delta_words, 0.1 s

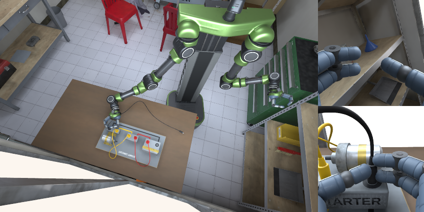R -330 1166 351, -30 -3 -95, -95 -9 30, 2, tips 0 -8 127, 12 11 131, -12 12 131. L 935 971 466, 34 -12 -93, -82 44 -36, 24, tips 0 21 129, 12 -20 131, -12 -20 131. Base. Camera 2095, 4 91 42, 100 -4 0

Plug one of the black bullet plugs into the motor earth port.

R right 1 down 11 tipaway 0 close 2t500510494i500491495m500490494 L left 1 tipaway 0 close 1t500500500i500500500m500500500 B500500500
